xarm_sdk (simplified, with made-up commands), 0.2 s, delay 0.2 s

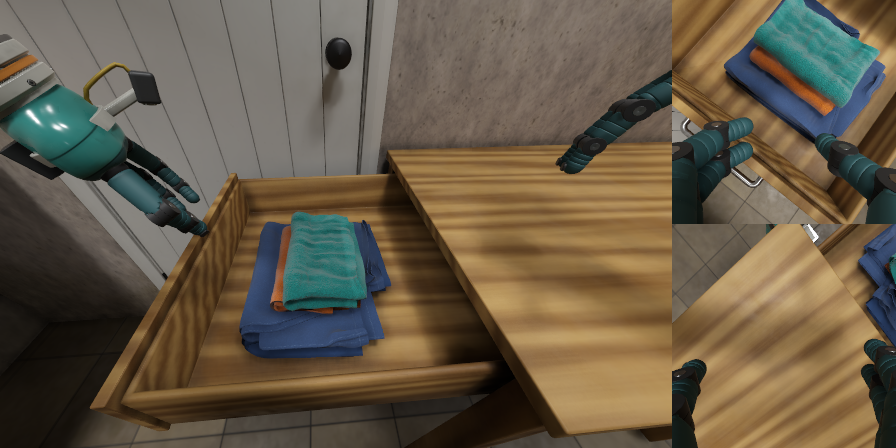R 363 -327 952, -11 8 -99, 58 82 0, 126, tips 0 -75 145, 12 74 146, -12 74 146. L 430 173 879, 25 -33 -91, -81 -59 -1, 52, tips 0 35 145, 12 -33 147, -12 -34 147. Base. Head -3 40. Camera 193 -4 1050, 76 -4 -64, -5 -100 0
right.set_servo_cartesian([363.1, -327.3, 952.5, -179.9, -7.7, 144.7])
right.set_gripper_position(850)
right.move_thumb(0.0, -75.1, 145.1)
right.move_index(11.5, 73.9, 146.2)
right.move_middle(-11.5, 74.3, 146.5)
left.set_servo_cartesian([430.3, 172.8, 878.8, -179.6, -24.1, -53.9])
left.set_gripper_position(348)
left.move_thumb(0.0, 34.9, 145.3)
left.move_index(11.5, -33.5, 146.5)
left.move_middle(-11.5, -34.1, 146.7)
base.move(0.0, 0.0, 0.0)
head.move(-2.9, 40.1)

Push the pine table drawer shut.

right.move_thumb(0.0, -75.9, 145.1)
right.move_index(11.5, 73.8, 146.2)
right.move_middle(-11.5, 73.4, 146.4)
left.set_servo_cartesian([438.9, 198.1, 867.1, -180.5, -28.6, -58.6])
left.set_gripper_position(240)
left.move_thumb(0.0, 26.4, 145.4)
left.move_index(11.5, -25.0, 146.6)
left.move_middle(-11.5, -25.8, 146.7)
head.move(-3.0, 40.1)
